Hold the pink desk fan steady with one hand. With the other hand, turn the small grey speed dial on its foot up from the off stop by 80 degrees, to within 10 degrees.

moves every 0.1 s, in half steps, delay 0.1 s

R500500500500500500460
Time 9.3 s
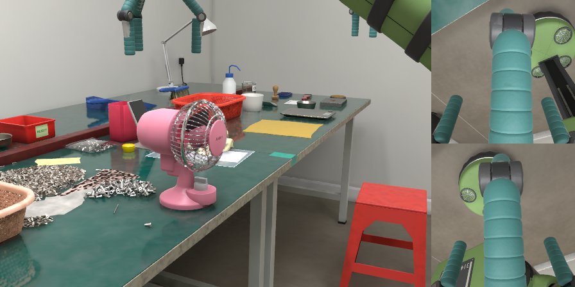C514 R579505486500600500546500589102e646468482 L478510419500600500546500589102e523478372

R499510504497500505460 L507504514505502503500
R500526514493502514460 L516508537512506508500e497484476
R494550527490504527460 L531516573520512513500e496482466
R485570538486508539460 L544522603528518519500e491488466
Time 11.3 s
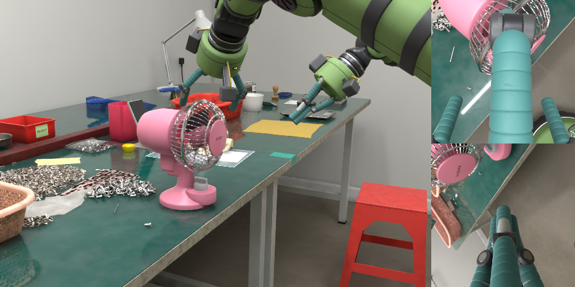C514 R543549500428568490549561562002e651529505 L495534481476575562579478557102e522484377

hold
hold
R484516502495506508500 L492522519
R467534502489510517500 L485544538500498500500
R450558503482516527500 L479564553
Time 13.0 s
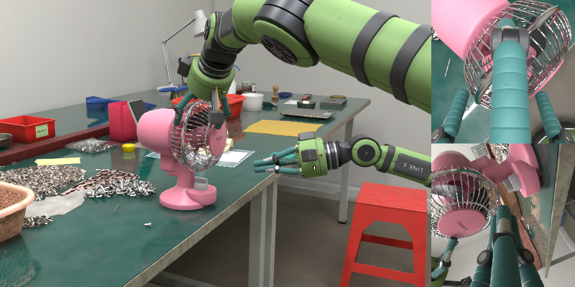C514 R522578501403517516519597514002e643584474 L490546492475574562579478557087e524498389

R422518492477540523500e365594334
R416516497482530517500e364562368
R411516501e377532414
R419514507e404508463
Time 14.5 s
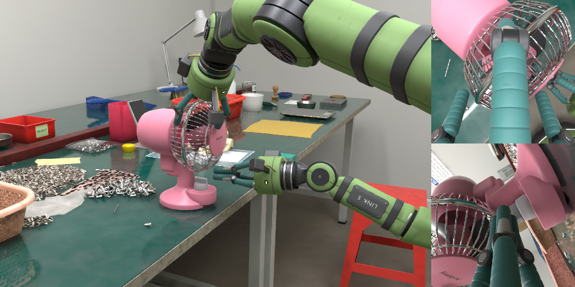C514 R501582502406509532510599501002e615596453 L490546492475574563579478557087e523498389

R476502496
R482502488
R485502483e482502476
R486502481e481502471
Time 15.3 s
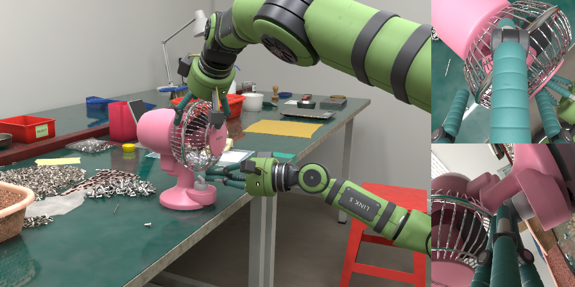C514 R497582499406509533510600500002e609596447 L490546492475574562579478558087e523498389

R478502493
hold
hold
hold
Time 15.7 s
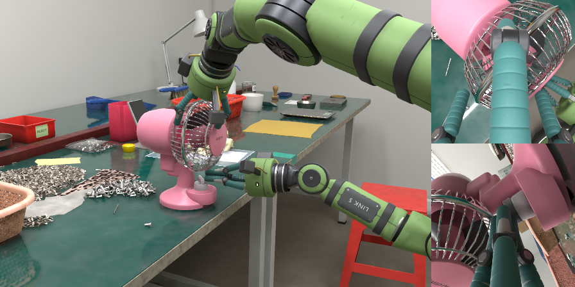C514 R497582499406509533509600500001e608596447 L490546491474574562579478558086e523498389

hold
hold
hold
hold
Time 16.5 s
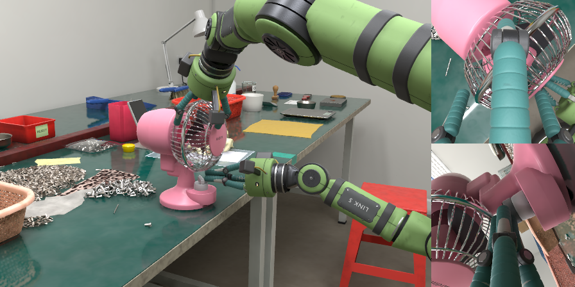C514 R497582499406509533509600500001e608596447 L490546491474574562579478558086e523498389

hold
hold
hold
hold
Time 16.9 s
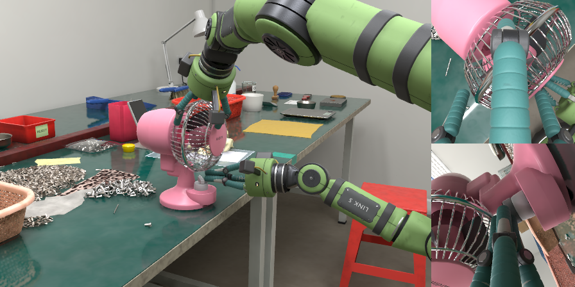C514 R497582499406509533509600500001e608596447 L490546491474574562579478558086e523498389

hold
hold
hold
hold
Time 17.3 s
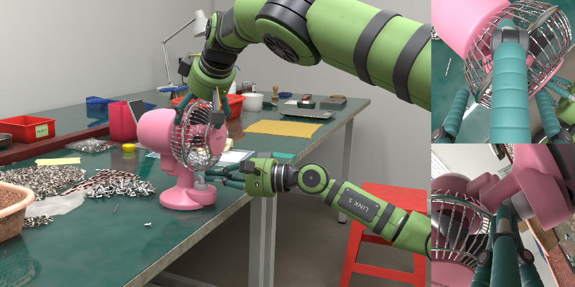C514 R497582499406509533509600500001e608596447 L490546491474574562579478558086e523498389

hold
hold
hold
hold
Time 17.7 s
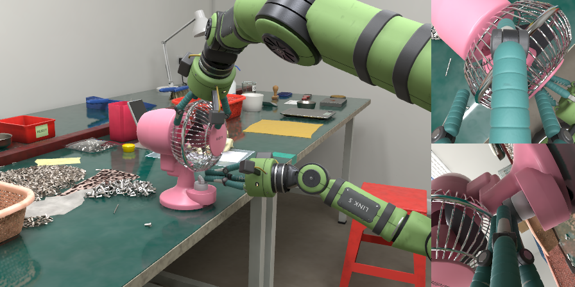C514 R497582499406509533509600500001e608596447 L490546491474574562579478558086e523498389

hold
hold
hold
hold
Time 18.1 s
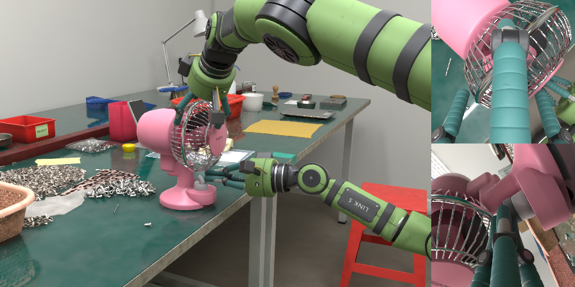C514 R497582499406509533509600500001e608596447 L490546491474574562579478558086e523498389

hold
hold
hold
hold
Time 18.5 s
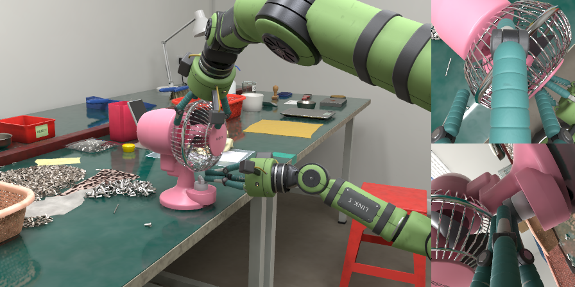C514 R497582499406509533509600500001e608596447 L490546491474574562579478558086e523498389

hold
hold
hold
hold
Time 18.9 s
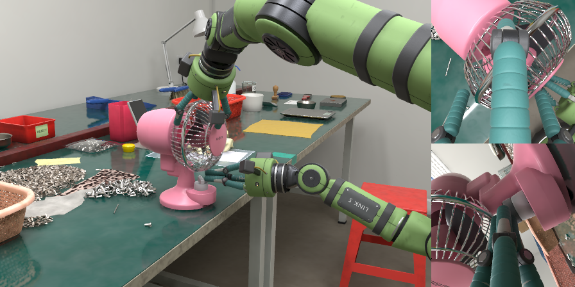C514 R497582499406509533509600500001e608596447 L490546491474574562579478558086e523498389

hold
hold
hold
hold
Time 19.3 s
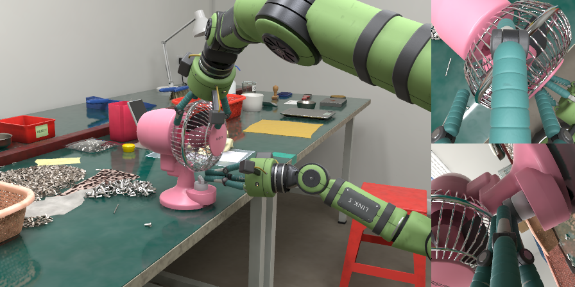C514 R497582499406509533509600500001e608596447 L490546491474574562579478558086e523498389

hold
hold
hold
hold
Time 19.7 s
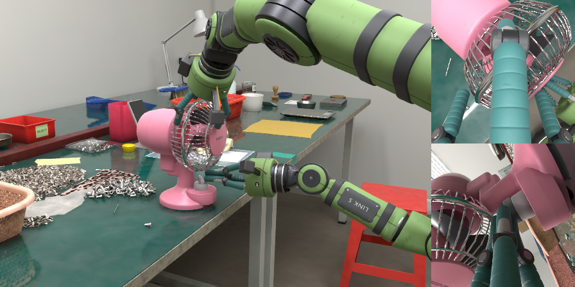C514 R497582499406509533509600500001e608596447 L490546491474574562579478558086e523498389

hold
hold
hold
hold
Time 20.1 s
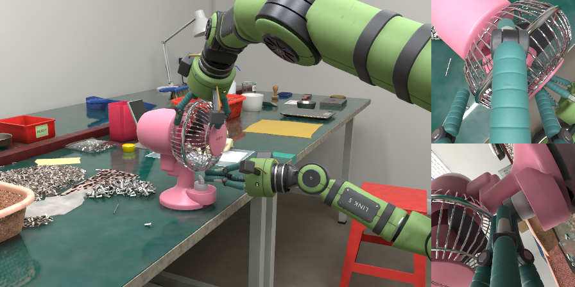C514 R497582499406509533509600500001e608596447 L490546491474574562579478558086e523498389

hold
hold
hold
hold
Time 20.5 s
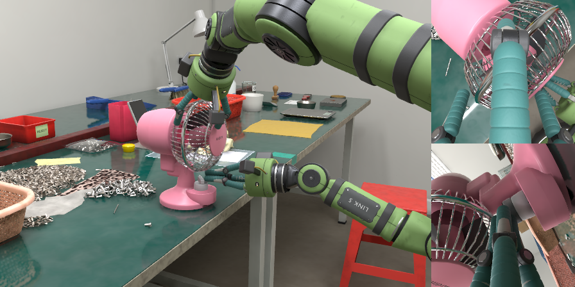C514 R497582499406509533509600500001e608596447 L490546491474574562579478558086e523498389

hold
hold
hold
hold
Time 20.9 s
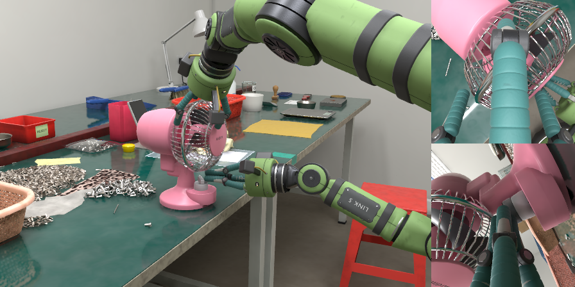C514 R497582499406509533509600500001e608596447 L490546491474574562579478558086e523498389

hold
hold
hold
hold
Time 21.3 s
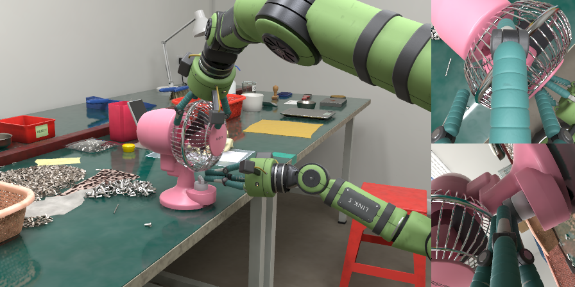C514 R497582499406509533509600500001e608596447 L490546491474574562579478558086e523498389

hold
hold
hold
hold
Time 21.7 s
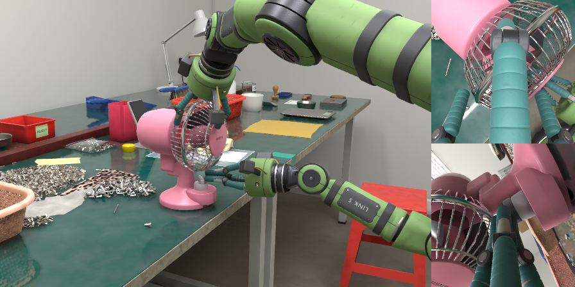C514 R497582499406509533509600500001e608596447 L490546491474574562579478558086e523498389

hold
R492504497
R504506501
hold
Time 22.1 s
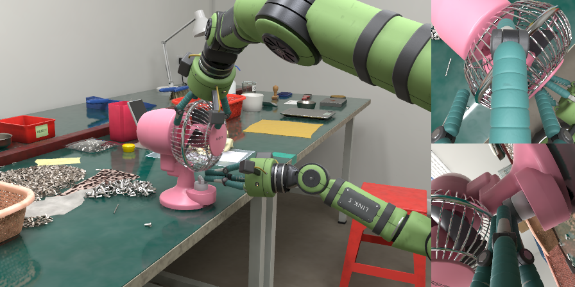C514 R497582499406509533509600500001e609596447 L490546491474574562579478558086e524498389

R503506499
R499506494
R496506492
R491506492
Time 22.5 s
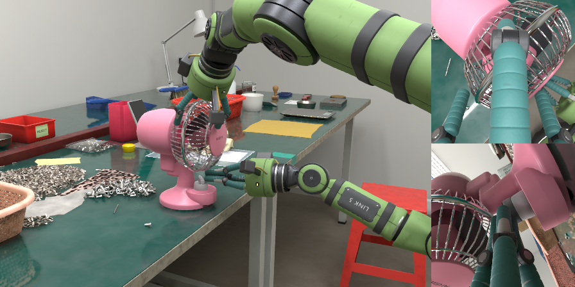C514 R497582499406509532509600500001e609596448 L490545491475574562579478558086e524498389

R488506490
R484506492
R481506492
R480506494
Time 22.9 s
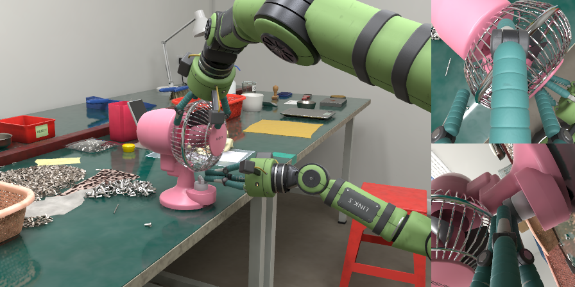C514 R497582499406509533509600500001e609596447 L490545491475574562579478558086e523498389

hold
hold
hold
hold
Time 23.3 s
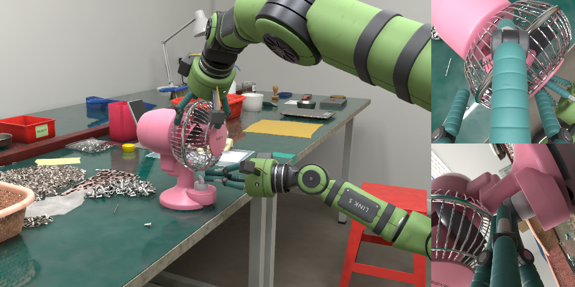C514 R497582499406508533509600500001e609596447 L490545491474574562579478558086e523498389

hold
hold
hold
hold
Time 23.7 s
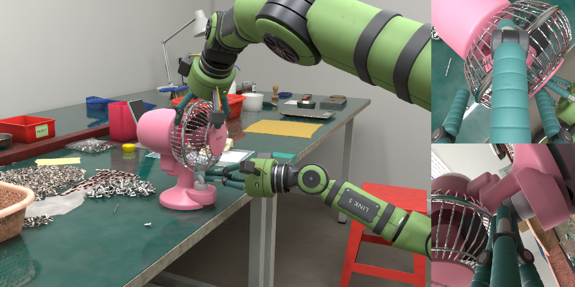C514 R497582499406508533509600500001e609596447 L490545491474574562579478558086e523498389

L505516503497502498506
hold
hold
hold
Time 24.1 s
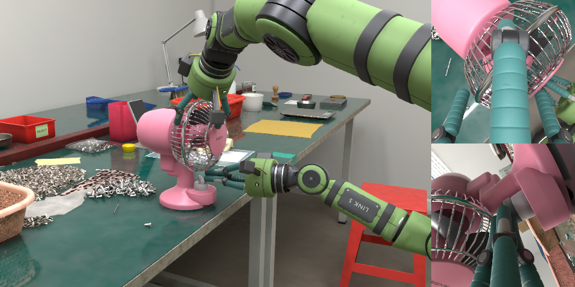C514 R497582499406508533509600500001e609596447 L490545491474574562579478558086e524498389

hold
hold
hold
hold
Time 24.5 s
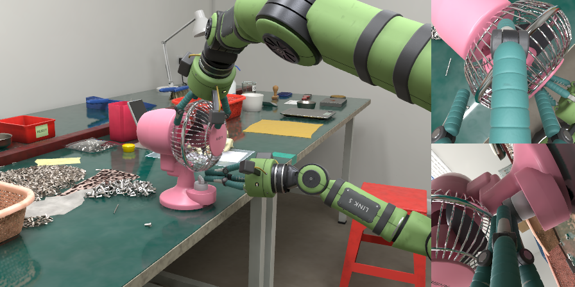C514 R497582499406508533509600500001e609596447 L490545491474574562578478558086e524498389

hold
hold
hold
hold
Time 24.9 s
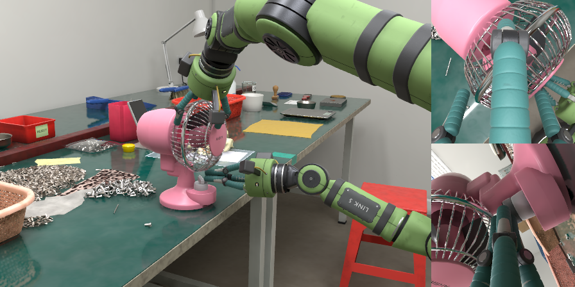C514 R497582499406508533509600500001e609596447 L490545491474574562578478558086e524498389

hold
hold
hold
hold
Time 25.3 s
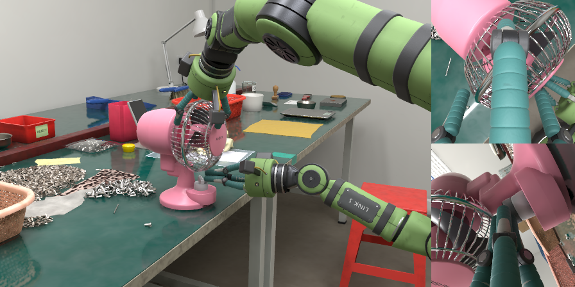C514 R497582499406508533509600500001e609596447 L490545491474574562578478558086e524498389

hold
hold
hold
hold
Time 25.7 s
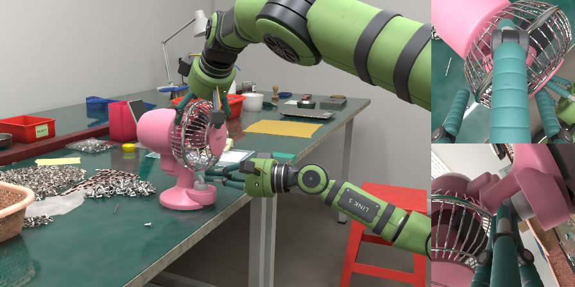C514 R497582499406508533509600500001e609596447 L490545491474574562578478558086e524498389

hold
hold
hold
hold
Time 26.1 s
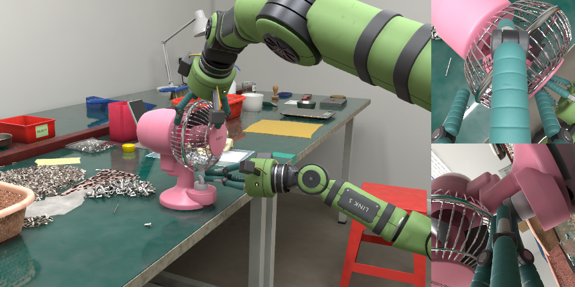C514 R497582499406508533509600500001e609596447 L490545491474574562578478558086e524498389

R498504496
R514504497
R519504493
R519504486
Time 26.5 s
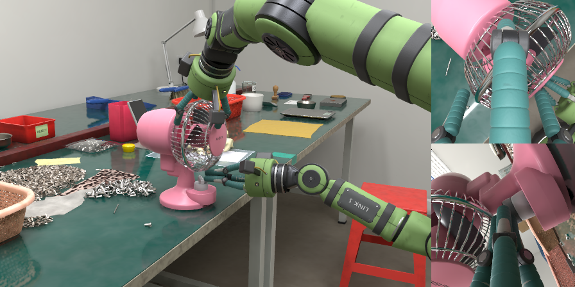C514 R497582499406509533509600500001e610596448 L490545491475574562578478558086e524498389

R511504476
R495502471e491504463
R484504470e478502457
Re479500462
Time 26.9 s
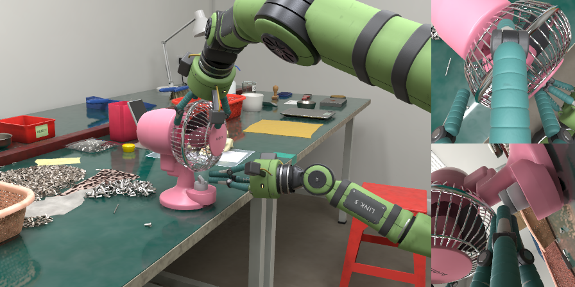C514 R498582495406509531510599501002e610597444 L490545491475574562579478558086e524498389

R491502492
hold
hold
R499502502
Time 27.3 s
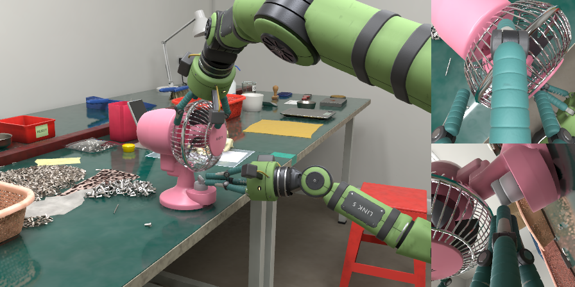C514 R497583493406509532510599501002e609597441 L490545491475574562579478558086e524498389

L498502503500500500500
hold
hold
hold
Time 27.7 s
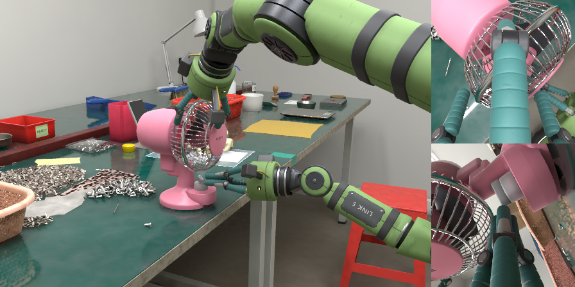C514 R497583493406509532510599501002e609597441 L490545491475574562579478558085e524498389

R499502502
L499504504500500500508
hold
hold
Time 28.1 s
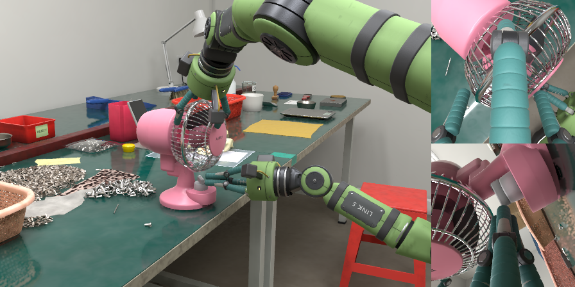C514 R497583493406509532510599501002e609597441 L490545491475574562579478558085e524498389

hold
hold
hold
hold
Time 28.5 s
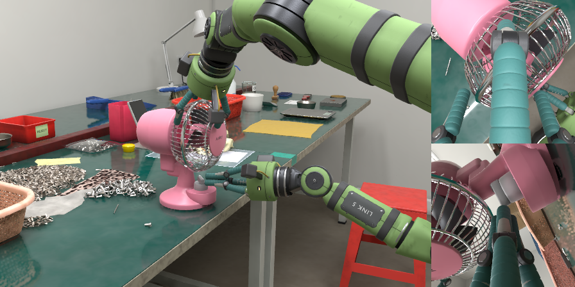C514 R497583493406509532510599501002e609597441 L490545491475574562579478558085e524498389

hold
hold
hold
hold
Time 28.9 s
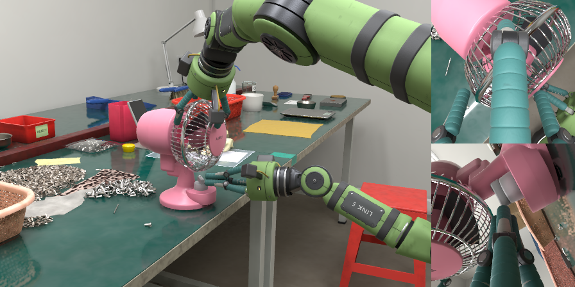C514 R497583493406509532510599501002e609597441 L490545491475574562579478558085e524498389

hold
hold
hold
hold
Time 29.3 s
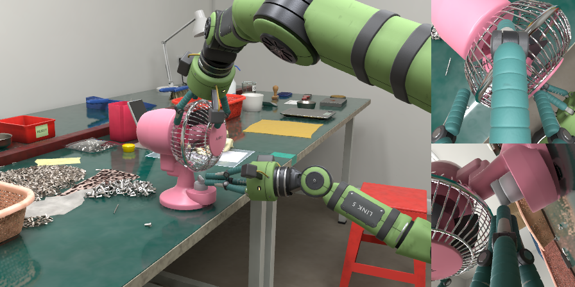C514 R497583493406509532510599501002e609597441 L490545491475574562579478558085e524498389

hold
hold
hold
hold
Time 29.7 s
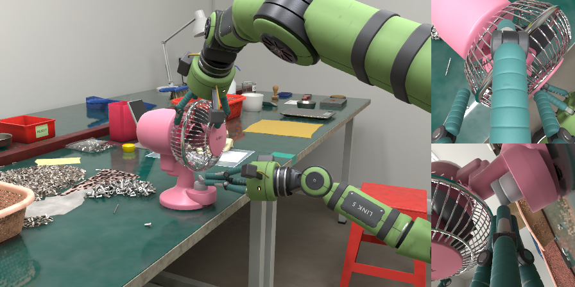C514 R497583493406509532510599501002e609597441 L490545491475574562579478558085e524498389

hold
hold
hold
R493502500 L501508506
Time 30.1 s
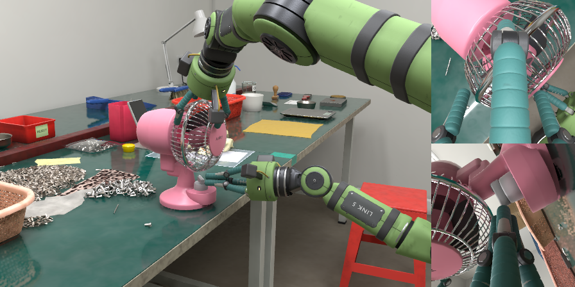C514 R497583493406509532510599501002e609597441 L490545491475574562578478558085e524498389

R487502498e483498489 L503512507
R482502498e478496483 L503514507
R482502498e474496481 L504516508
R484504499
